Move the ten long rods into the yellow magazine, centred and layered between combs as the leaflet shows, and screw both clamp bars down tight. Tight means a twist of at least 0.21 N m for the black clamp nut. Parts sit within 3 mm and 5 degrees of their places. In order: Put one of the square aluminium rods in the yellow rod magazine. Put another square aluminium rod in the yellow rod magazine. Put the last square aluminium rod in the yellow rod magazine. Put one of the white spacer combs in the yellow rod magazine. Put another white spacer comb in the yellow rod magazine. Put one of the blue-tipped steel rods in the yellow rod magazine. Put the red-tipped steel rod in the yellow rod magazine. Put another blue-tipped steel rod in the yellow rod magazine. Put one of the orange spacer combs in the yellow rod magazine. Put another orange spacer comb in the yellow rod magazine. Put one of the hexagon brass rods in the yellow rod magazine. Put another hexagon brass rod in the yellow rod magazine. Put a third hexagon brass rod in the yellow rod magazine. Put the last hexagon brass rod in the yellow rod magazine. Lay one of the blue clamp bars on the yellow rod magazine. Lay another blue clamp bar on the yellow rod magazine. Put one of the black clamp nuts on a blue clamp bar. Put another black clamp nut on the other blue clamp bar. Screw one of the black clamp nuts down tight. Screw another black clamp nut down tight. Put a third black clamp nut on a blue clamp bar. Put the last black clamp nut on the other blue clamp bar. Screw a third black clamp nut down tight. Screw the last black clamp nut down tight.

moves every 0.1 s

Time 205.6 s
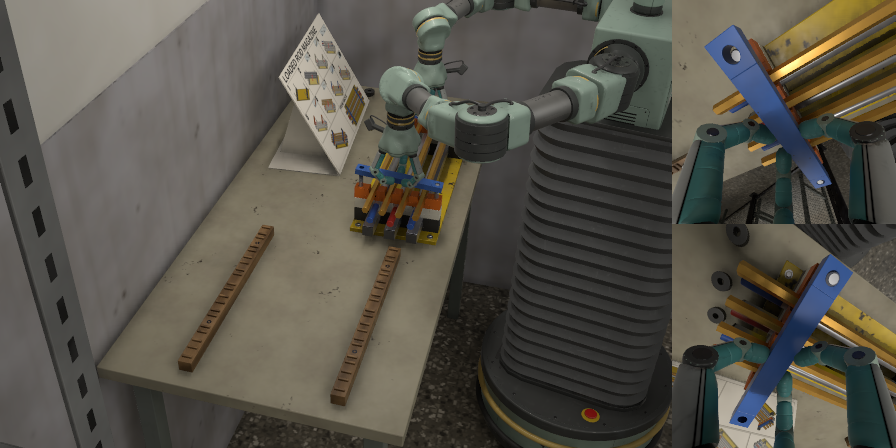C536 R560753719501600499471500404027t500474632i516510632m484510631e610688768 L536752637501600500527499596026t500526633i514490631m483490631e568685575

R501487500 L502488501
R501483501 L501483501
R501483501 L501483501
R501486501 L501486501
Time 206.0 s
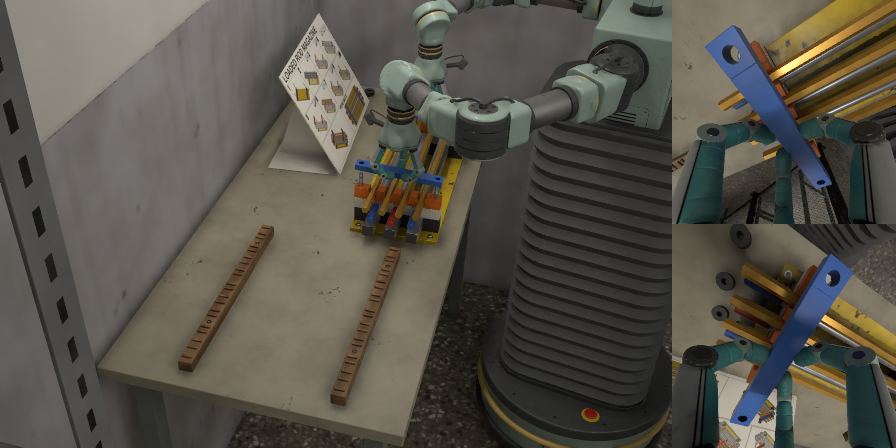C536 R560749719501600499471500404027t500474632i516510631m484510632e610685769 L536748637501600500527499596026t500526633i514490632m483490631e568684575

R501490501 L502490501
R502495500
L502496500
hold
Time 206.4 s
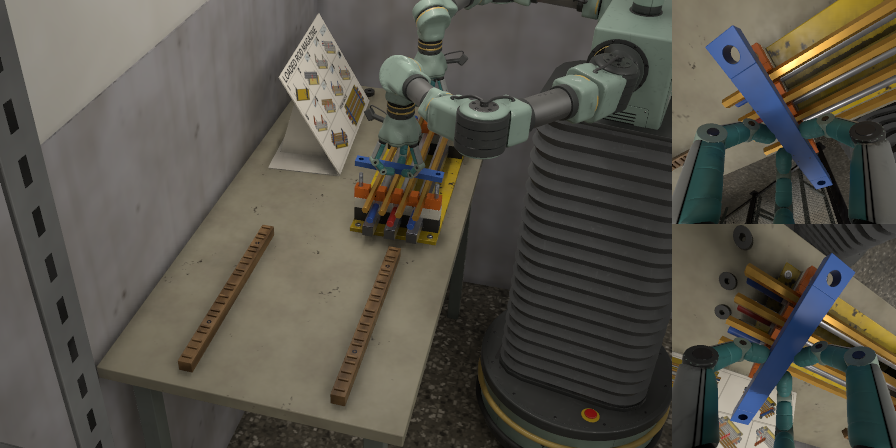C536 R560747719502600499471500404027t500474632i516510631m484510632e610684768 L536746637501600500527499596026t500526633i514490632m483490631e568683575

hold
hold
R502500500498499499500 L502501500497500499500
R502502500496499497500 L502503500495500497500
R502504500495499496500 L501505500495501497500
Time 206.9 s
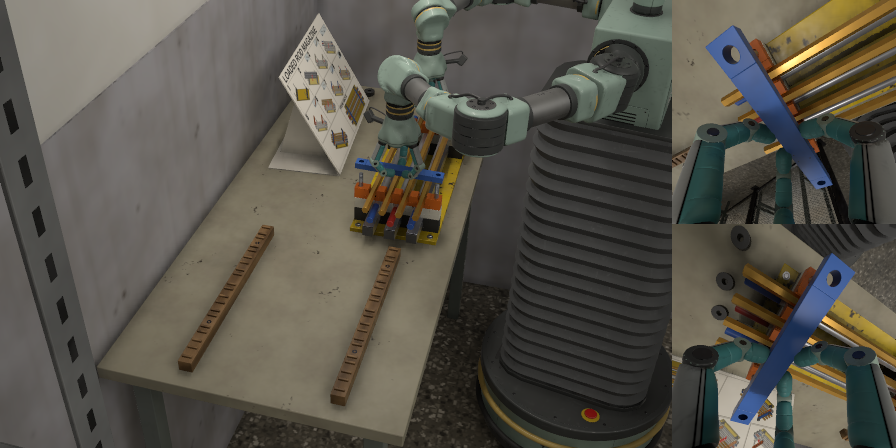C536 R560747718504600496472497404027t500474632i516510631m484510632e610685769 L536747637503600497527502596026t500526633i514490632m483490631e567683576

R502505500496499497500 L501504500497501498500
R502505500 L501505500498500499500
R503505500 L502505500
R503505500500500500500 L502505500
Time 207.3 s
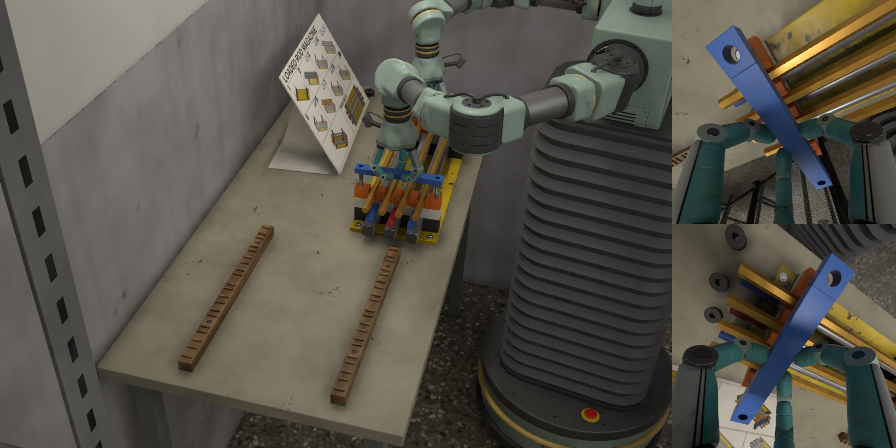C536 R560750718506600494473495404027t500474632i516510631m484510632e610687769 L536750637505600494527504596026t500526633i514490632m483490631e566683578

R502506501 L502505500
R501505501t500508496i500495499 L502504500
R501504501 L502503501
L502501501
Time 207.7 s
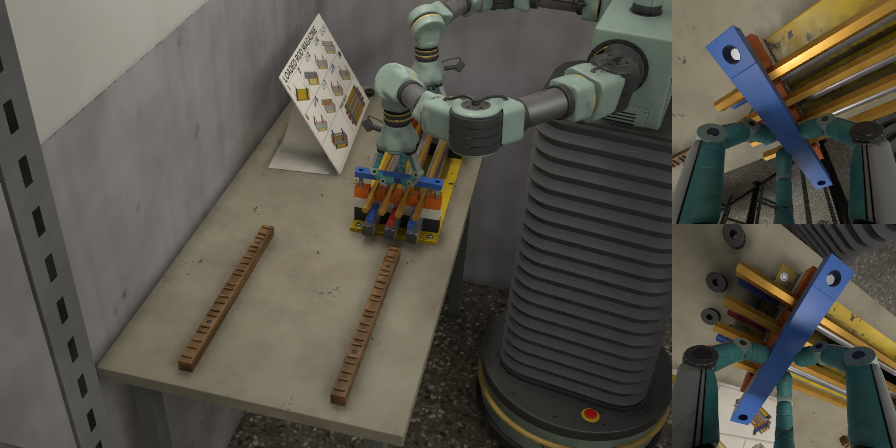C536 R560753718506600494473495404027t500474632i516510631m484510632e610689769 L536752637505600494527504596026t500526633i514490632m483490631e566684578

hold
R502498500
hold
Li499506497
R502499500 L501499500
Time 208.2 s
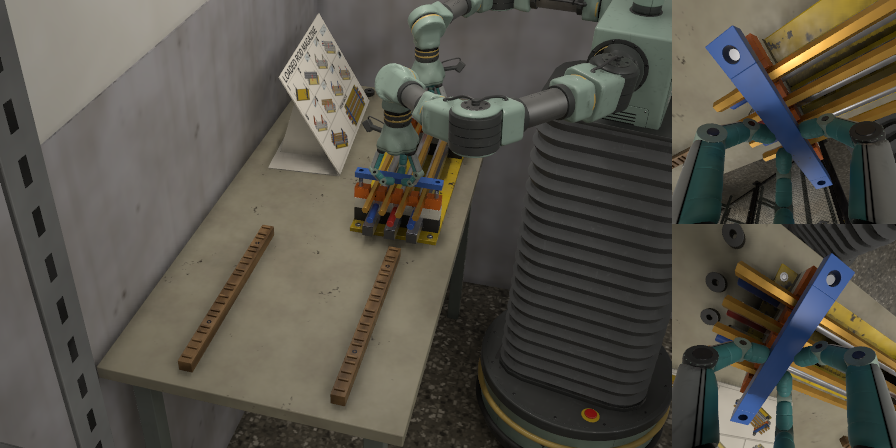C536 R560753718506600494473496404027t500474632i516510631m484510632e610689769 L536752637505600494527504596026t500526633i514490632m483490631e566685578

R502504500499500500500 L501504500501500500500
R502510501499500499500 L501509500
R501513501499501499500 L502512500
R501513501 L502512500
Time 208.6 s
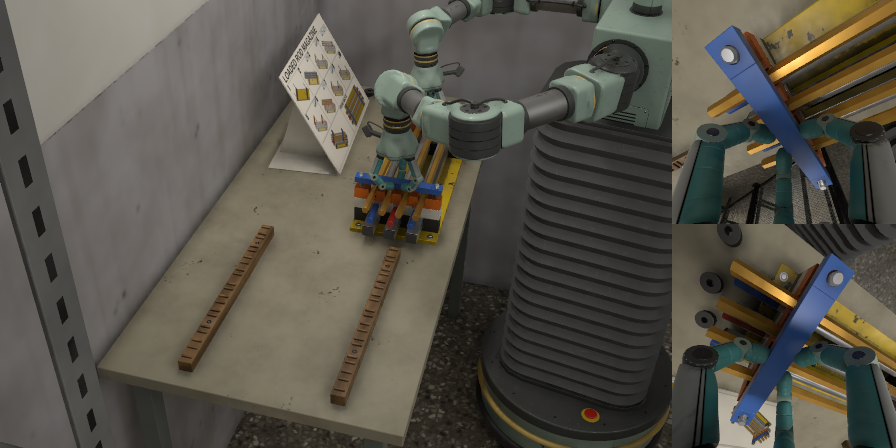C536 R560757718507599492472495404027t500474632i516510631m484510632e610691769 L536756637505600495527504596026t500526633i514490632m483490631e566686578

R502510500 L502510500
R502507500 L501506500
L501502501
hold
